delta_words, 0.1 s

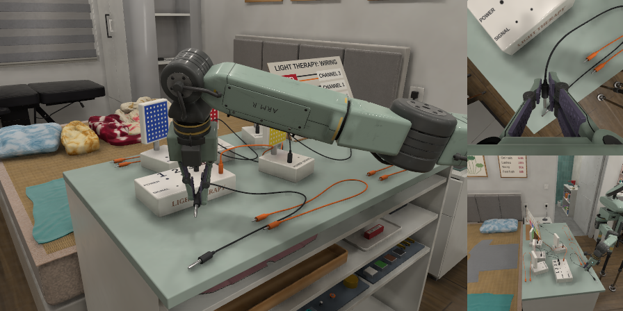R -69 327 649, 1 96 28, 100 0 -1, 12. Base. Camera 1272, 0 36 93, 100 -1 0

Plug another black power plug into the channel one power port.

R left 14 up 8 away 9 tipaway 4 ccw 9 close 12 B500500500
